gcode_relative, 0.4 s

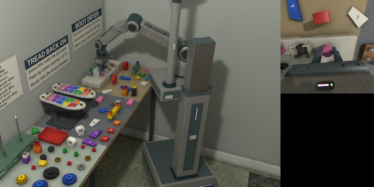R 393 514 83, 0 1 -100, -84 55 0, 36. Base. Camera -1683 783 1174, 82 -23 -52, -25 -97 3

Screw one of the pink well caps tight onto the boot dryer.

G91 G1 X0.7 Y-0.1 Z0.1 A0.0 B0.0 C-1.4 S29.1
